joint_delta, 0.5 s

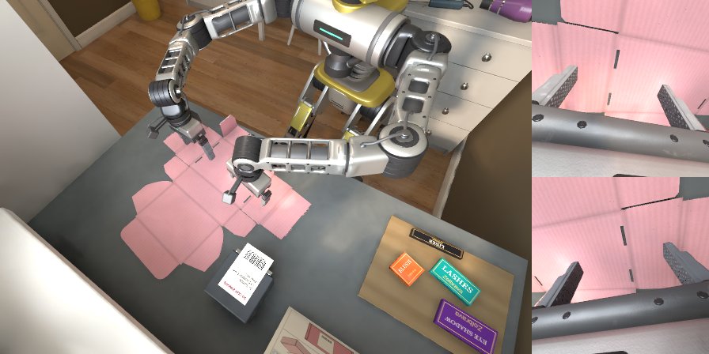R joints 78 32 -75 77 -94 91 -141, 523 -148 812, -4 16 -99, 8 -98 -16, 110. L joints 91 23 -96 78 -82 78 -126, 512 68 812, -2 -16 -99, 2 -99 16, 110. Torso joints 290. Base. Camera 695 360 1459, -32 -38 -87, -70 71 -5

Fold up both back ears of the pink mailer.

R522377458217451488332501 L471398479238486541336500
